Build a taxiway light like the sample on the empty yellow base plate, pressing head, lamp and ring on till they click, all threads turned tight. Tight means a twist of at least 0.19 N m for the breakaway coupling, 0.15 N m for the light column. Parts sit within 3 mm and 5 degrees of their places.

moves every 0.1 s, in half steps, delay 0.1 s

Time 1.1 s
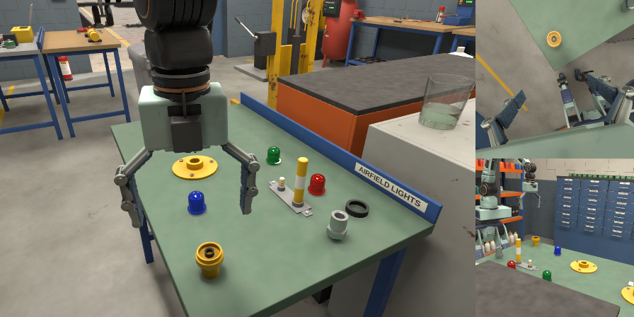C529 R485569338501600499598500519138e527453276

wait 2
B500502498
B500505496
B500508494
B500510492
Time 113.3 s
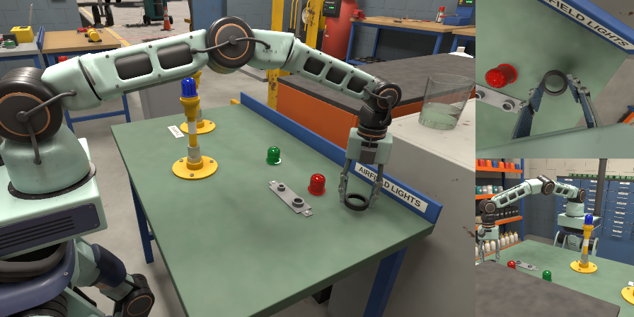C529 R577617418501600500592499462058e493516410

R444418528499502502500e451408533
R438416532499502502500e444412532
R434418534499504502500e441418524
R433424532e439426519
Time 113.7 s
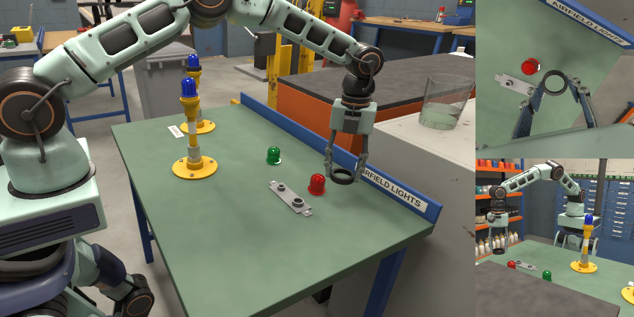C529 R567601424501600500592499460058e484500415

R431426533501502503500e438430516
R430426535501502503500e436434511
R429428537499504502500
R427430538
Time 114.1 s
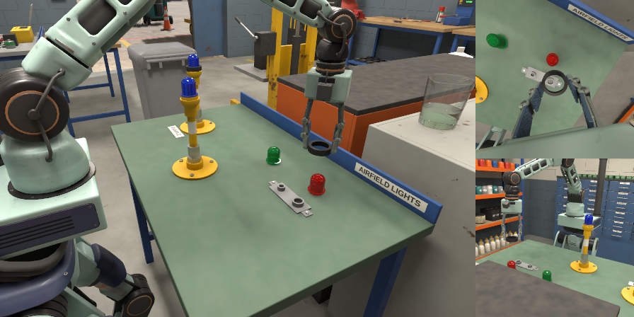C529 R551584431501600501591499458058e469483418

R426432539499502502500
R424434539499502502500
R421438540499502502500
R420440543499502502500
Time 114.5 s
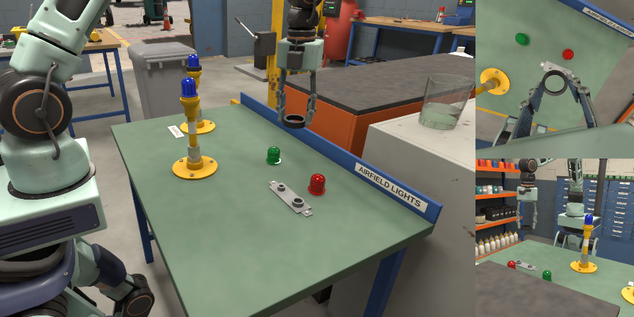C529 R535569439501600500590499457058e453471417

R420442541499504502500
R419446541
R415448543501502503500
R413452544
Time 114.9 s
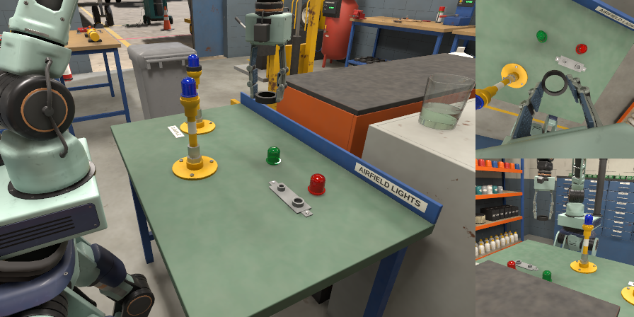C529 R517556448501600500589499455058e439462413

R413456544499502502500
R412458546499504502500
R409464547
R409470547501502503500
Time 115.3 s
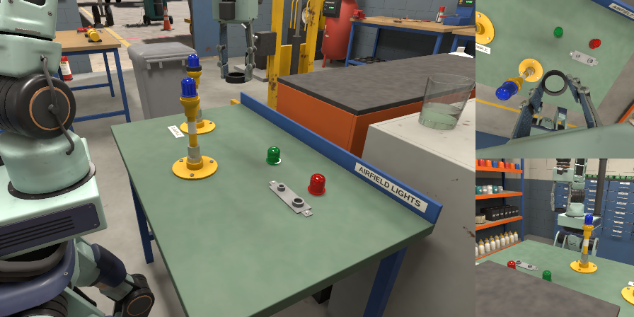C529 R497546458501600500588499453058e427457406

R406476548501502503500
R409484547499502502500
R418498542499502502500
R432508535
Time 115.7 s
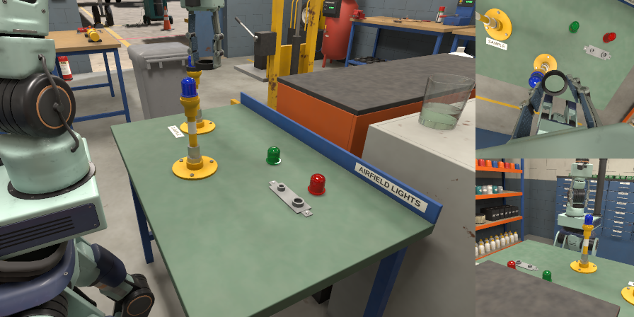C529 R474541469501600500587499451058e420454401

R455516524
R475520513502502501500
R489514506
hold
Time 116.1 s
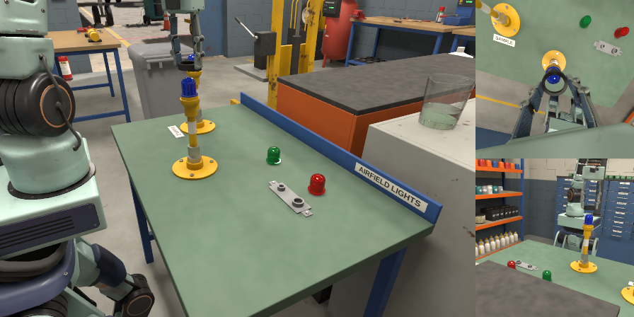C529 R465544473501600500587499451058e419454401

hold
hold
hold
R500512500
R501526498
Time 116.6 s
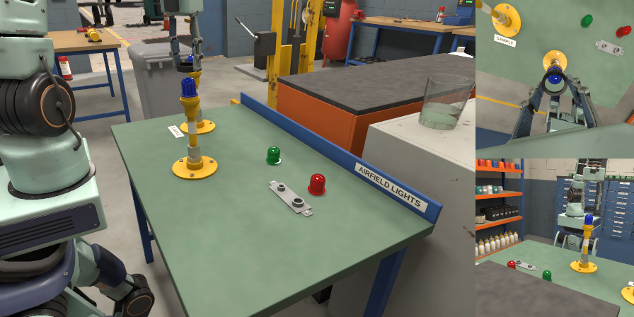C529 R465545473500600500587500450058e419454401

R500534500
R500534500
R500534500e495504515
R500532500
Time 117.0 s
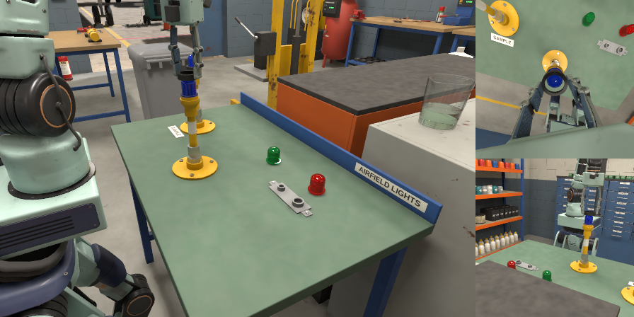C529 R465551473500600500587500450058e419455402

R500532500
R500532500
R500530500
R500526500
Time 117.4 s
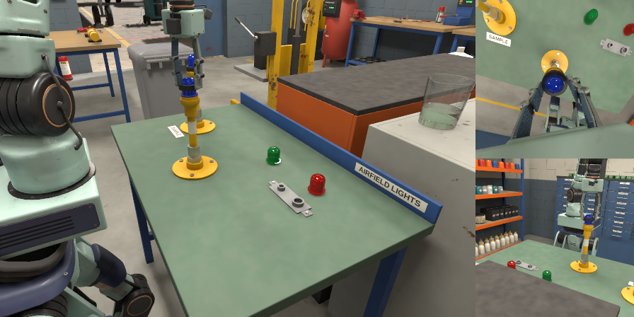C529 R465558473500600500587500450058e419455405

R500522500
R500518500
R500512500
R500508500
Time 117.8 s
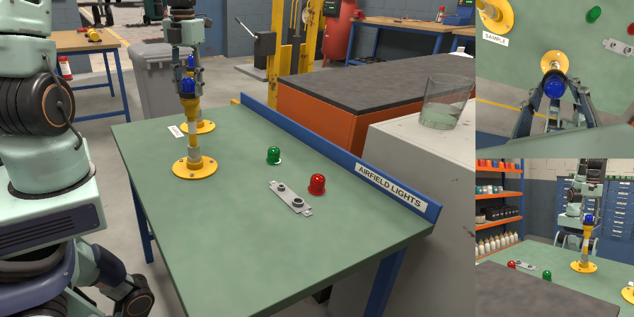C529 R465564473500600500587500450058e419456407

R500504500
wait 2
R500510500
R500514500
R500520500
